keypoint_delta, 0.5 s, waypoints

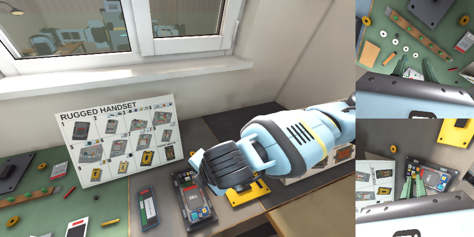R 72 420 193, -10 94 33, 66 31 -69, 10. L -621 410 91, 0 100 0, 77 0 64, 40. Base. Head -3 41. Camera 537, 0 66 75, 100 0 0

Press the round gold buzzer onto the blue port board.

R500500500507503494494497508 L501500500499500500499499500 B428482497
